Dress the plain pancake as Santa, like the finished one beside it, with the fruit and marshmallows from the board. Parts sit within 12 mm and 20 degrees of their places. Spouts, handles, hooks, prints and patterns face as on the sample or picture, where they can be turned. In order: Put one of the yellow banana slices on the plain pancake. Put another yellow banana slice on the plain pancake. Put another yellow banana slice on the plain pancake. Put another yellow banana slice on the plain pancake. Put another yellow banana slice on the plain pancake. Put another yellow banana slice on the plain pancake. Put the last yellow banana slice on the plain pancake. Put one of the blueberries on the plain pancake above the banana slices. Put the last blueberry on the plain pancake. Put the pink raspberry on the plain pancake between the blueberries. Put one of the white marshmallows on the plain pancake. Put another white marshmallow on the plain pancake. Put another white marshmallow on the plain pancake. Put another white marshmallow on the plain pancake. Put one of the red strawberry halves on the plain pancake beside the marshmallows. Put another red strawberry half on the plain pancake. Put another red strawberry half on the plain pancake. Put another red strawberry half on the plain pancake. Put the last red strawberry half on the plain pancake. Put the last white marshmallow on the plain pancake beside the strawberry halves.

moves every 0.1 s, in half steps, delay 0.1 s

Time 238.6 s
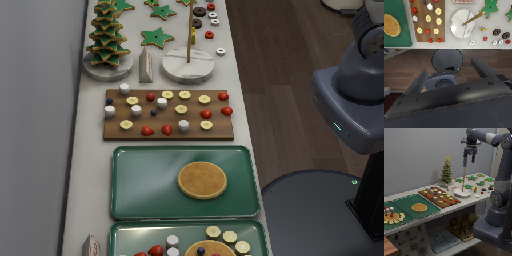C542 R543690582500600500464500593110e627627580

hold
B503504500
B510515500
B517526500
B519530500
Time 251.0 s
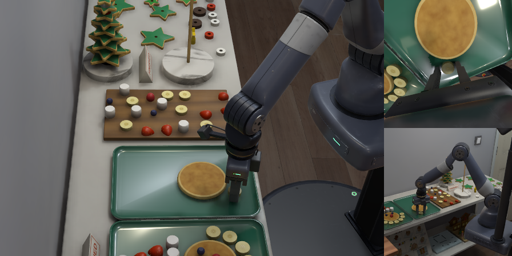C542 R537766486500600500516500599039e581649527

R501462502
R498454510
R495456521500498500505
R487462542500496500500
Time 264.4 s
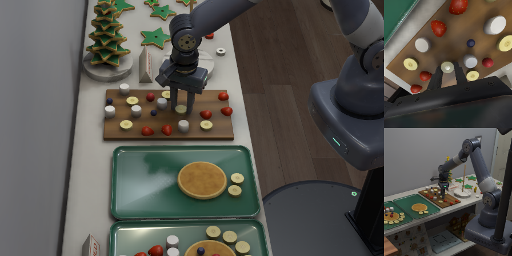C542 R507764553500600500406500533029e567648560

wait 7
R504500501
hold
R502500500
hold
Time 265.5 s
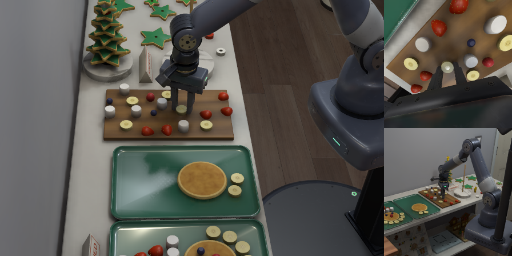C542 R507764553500600500406500533028e567648560

hold
R502482500
R502464499
R506454493500502502500
R510454484500504500500
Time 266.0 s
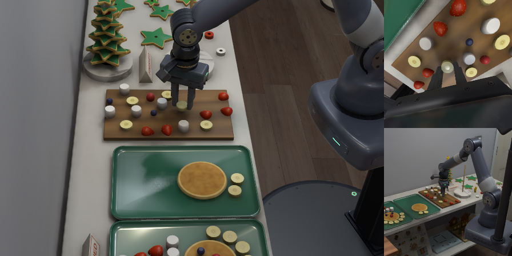C542 R508758552500600500406500534028e571645560

R524462463500506500500
R537474443500506500500
R547486427500506500500
R551496420500508500500
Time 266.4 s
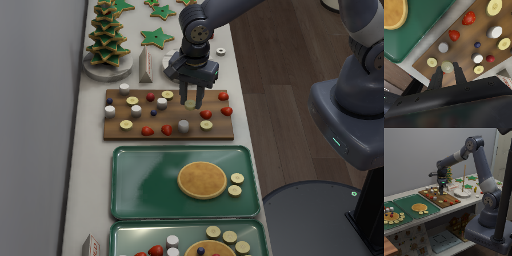C542 R515752541500600500407500538028e578641555

R553500414500508500500
R555500415498508500500
R555510415498506500500
R554520417498506500500
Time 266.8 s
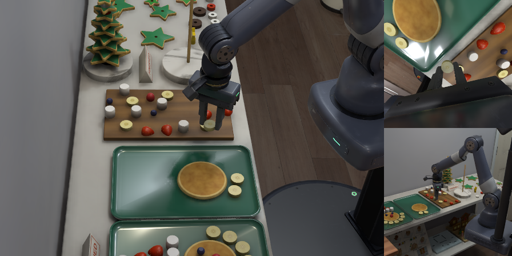C542 R527753522499600500410499543028e584639548

R548522426500508500500
R542518434500508500500
R533516451498506500500
R520514472498504500500
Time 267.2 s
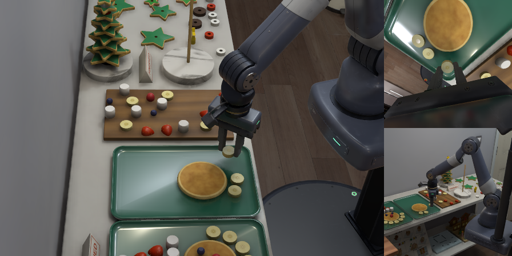C542 R536757507499600500412499548028e586640540

R509508488
hold
hold
hold
hold
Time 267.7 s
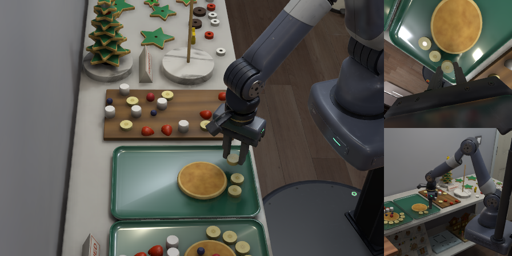C542 R537759505500600500413500549028e586641539

hold
R500498502
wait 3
R501510502
R501524502
R500528502
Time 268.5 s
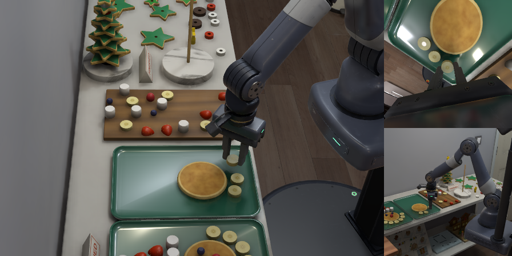C542 R537761505500600500413500549028e584642538

R501524502
R502516500
R502510500500500500507
hold
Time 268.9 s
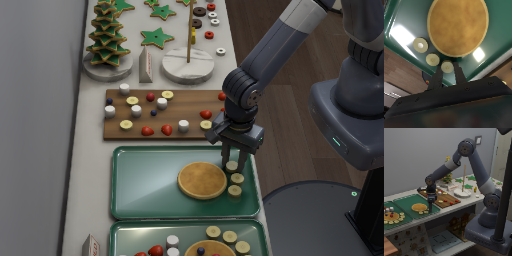C542 R537765505500600500413500549033e582643537

R500502502
hold
hold
hold
R501480502
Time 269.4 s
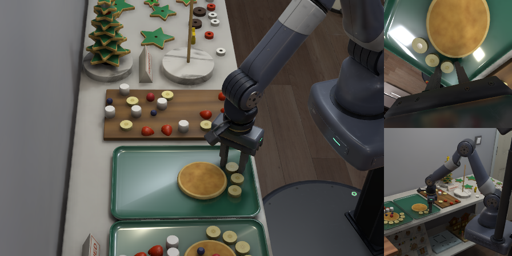C542 R537766505500600500413500549035e582644537

R501462502
R498454508
R494454517500500500508
R487462534
